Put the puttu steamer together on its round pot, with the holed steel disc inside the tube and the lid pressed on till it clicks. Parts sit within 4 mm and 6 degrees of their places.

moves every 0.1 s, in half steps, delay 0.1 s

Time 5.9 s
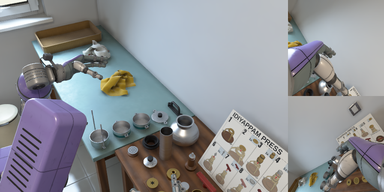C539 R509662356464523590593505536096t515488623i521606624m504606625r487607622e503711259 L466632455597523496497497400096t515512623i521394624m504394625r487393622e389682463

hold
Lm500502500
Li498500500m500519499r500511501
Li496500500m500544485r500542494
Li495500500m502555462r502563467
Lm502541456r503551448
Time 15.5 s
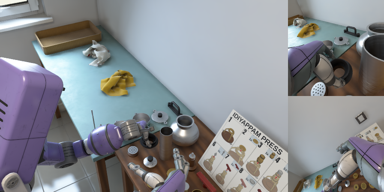C539 R509635356464523590593505536096t515488623i521606624m504606625r487607622e497680255 L507737470536593504506502400041t515492624i515415625m506456565r490459557e421719431

L553418553500522500500
L563424556500526500500
L573434556500528500500
L581444552501528498500
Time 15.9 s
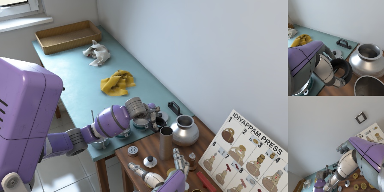C539 R509635356464523590593505536096t515488623i521606624m504606625r487607622e497680255 L518720480536593498490501400042t515492624i515415625m506455563r490458556e432708439

L580466537501522498500
L574486520501516498500
L556502505503510499500
L536510496503506499500
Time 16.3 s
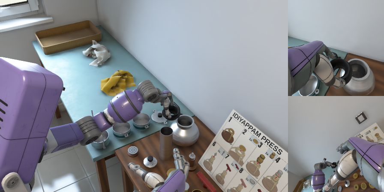C539 R509635356464523590593505536096t515488623i521606624m504606625r487607622e497680254 L535712489535593491474501403042t515492624i515415625m506455563r490458556e446695441

L518510496
hold
hold
hold
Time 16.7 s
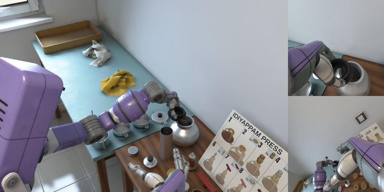C539 R509635356464523590593505536096t515488623i521606624m504606625r487607622e497680255 L540713488535593491471502404042t515492624i515415625m506455563r490458556e450693439

L508500496
L519500494
L531502490
L538504488t500484499r500499500
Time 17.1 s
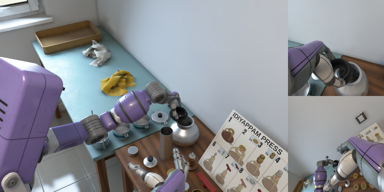C539 R509635356464523590593505536096t515488623i521606624m504606625r487607622e497680255 L542713488535593491471502404042t515492624i515415625m506455563r490458556e451692438

L538506490
L529508491
L517512495
L505514498
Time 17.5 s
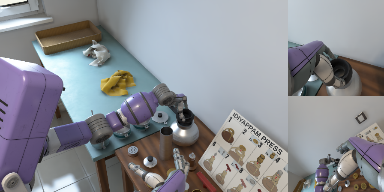C539 R509635356464523590593505536096t515488623i521606624m504606625r487607622e497680255 L549715485535593491471502404042t515492624i515415625m506455563r490457556e458688435

L500518500
L499520502
L500520500
L500518500
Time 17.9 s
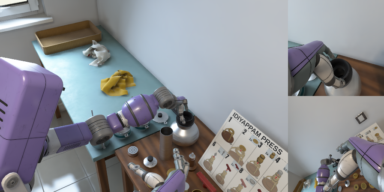C539 R509635356464523590593505536096t515488623i521606624m504606625r487607622e497680255 L550719486535593491471502404042t515492624i515415625m506455563r490457556e458688434

L500514500
L500510500
hold
hold
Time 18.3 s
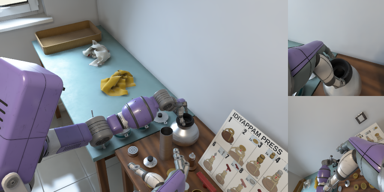C539 R509635356464523590593505536096t515488623i521606624m504606625r487607622e497680255 L550722486535593491471502404042t515492624i515415625m506455563r490457556e458689434

Lt500488500i501511500
Lt500496500i500504500
Lt500501500i500499500
Lt500501500i500499500
Lt500502500i500499500
Lt500502500i500498500
Lt500502500i500498500
Li500498500m500500501
L500498500t500502500i500497500m500501505r500502504
L497486501t500506500i500494500m500500506r500503506
L493472502t500505500m500500506r500503507
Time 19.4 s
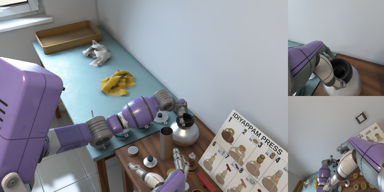C539 R509635356464523590593505536096t515488623i521606624m504606625r487607622e497680255 L550722485535593491471502404048t515496624i515410625m506456564r490457557e458689434

L487462500m500500506r500501506
L479462499t500497500i500504500m500501505r500500504
L458474492t500491500i500510500m500501504
L436490483499498502500t500497500i500503500e443546524
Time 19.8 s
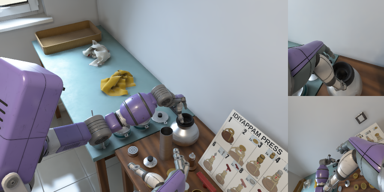C539 R509635356464523590593505536096t515488623i521606624m504606625r487607622e497680255 L547715485535593492471502404054t515500625i515406625m506456573r490460565e456690435

L420506476t501492500i501508500m500500499r500500499
L410518472499498502500t500498500i500504500m500499500r500500501
L404526470499498502500t500496500i500504500
L406530471499498502500t500497500i500503500m500500501r500500501
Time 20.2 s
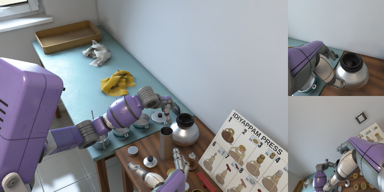C539 R509635356464523590593505536096t515488623i521606624m504606625r487607622e497680255 L531715481535593492473502404041t515492625i515416625m506456573r490460565e441702440

L408534472499498502500t500491500i500509500m500500498r500500498
L408538472499498502500t500501500i500501500m500501500r500500499
L411540470499498502500t500502500i500497500
L411542470499498502500m500500501r500500501e405526494
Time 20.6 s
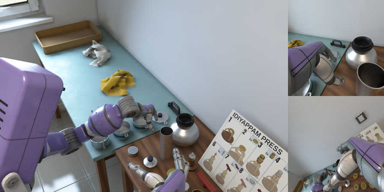C539 R509635356464523590593505536096t515488623i521606624m504606625r487607622e497680255 L511722474534594493474502403033t515487625i515422625m506456573r490460565e421712440

L411544470499498502500i500497500
L415546472499498502500
L424546475
L435542479499498502500
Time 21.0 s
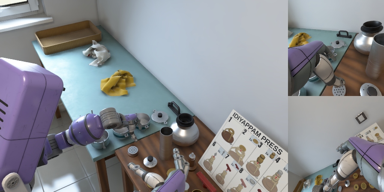C539 R509635356464523590593505536096t515488623i521606624m504606625r487607622e497680255 L492731468534594494476503403039t515490625i515416625m506456574r490460566e401717437

L456534486
L474526491
L487516495
hold
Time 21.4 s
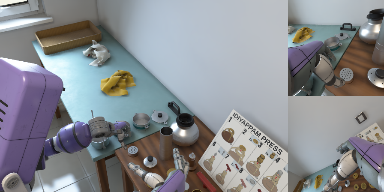C539 R509635356464523590593505536096t515488623i521606624m504606625r487607622e497680255 L482738465534594494477502403039t515491625i515416625m506456574r490460566e389720431

hold
hold
L504504499
L509510499
L516520497
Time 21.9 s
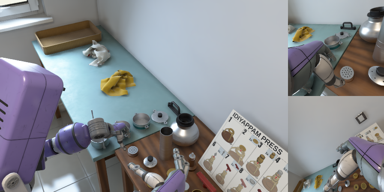C539 R509635356464523590593505536096t515488623i521606624m504606625r487607622e497680255 L481739464533594494477502403039t515491625i515416625m506456574r490460566e389720431

L520526499
L522530497
L520532497
L514530496
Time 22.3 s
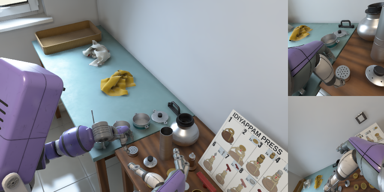C539 R509635356464523590593505536096t515488623i521606624m504606625r487607622e497680255 L485744464533594494477502403039t515491625i515416625m506456574r490460566e392722430

L507528498
L503522499
L502514501
hold
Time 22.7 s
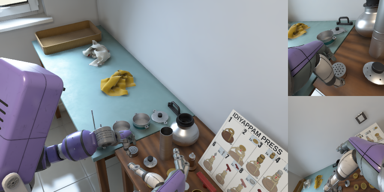C539 R509635356464523590593505536096t515488623i521606624m504606625r487607622e497680255 L487750463533594494477502403039t515491625i515416625m506456574r490460566e393723427

L500502500
hold
Lt500495500i500506500
Lt500489500i500511500
Lt500488500i500512500
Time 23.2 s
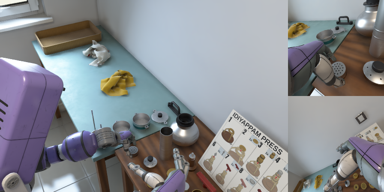C539 R509635356464523590593505536096t515488623i521606624m504606625r487607622e497680255 L488751463533594494477502403038t515490625i515417625m506456574r490460566e393723427

Lt500490500i500505500
Lt500500499
Lt501497499i501507499m500500498r500500498
Lm500500497r500500497
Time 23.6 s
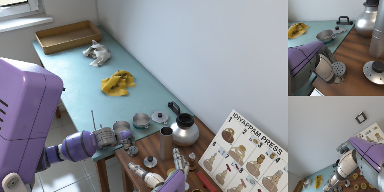C539 R509635356464523590593505536096t515488623i521606624m504606625r487607622e497680255 L488751463533594494477502403028t515483625i515423626m506456574r490460566e393723427

Lt500494499i500508499m500500497
Lt500493499m500500497r500500497
Li501506499m500500497r500500497
Li501506499m500500497
